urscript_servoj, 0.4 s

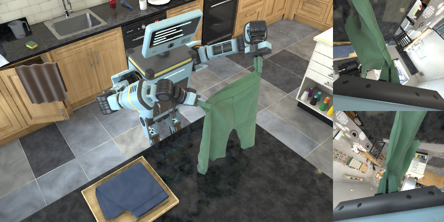R joints 134 43 -93 80 -50 57 -60, 549 -143 1428, 44 73 -52, -82 10 -56, 3. L joints 127 34 -68 73 -82 79 -39, 557 158 1482, 61 -51 -60, 78 26 57, 3. Torso joints 511. Base. Camera 1164 -764 2229, -60 40 -69, 59 81 -4
servoj([2.3316, 0.7476, -1.6306, 1.3971, -0.8668, 0.9994, -1.0538]) # right
rq_move(247) # right
servoj([2.2099, 0.5996, -1.1788, 1.2807, -1.4389, 1.3827, -0.6723]) # left
rq_move(248) # left
set_torso([0.511])
set_base([0.000, 0.000, 0.0000])

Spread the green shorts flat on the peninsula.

servoj([2.4348, 0.6615, -1.6755, 1.2848, -0.9234, 1.1965, -1.0280]) # right
servoj([2.1855, 0.5897, -1.1562, 1.2204, -1.3440, 1.4833, -0.8701]) # left
rq_move(254) # left
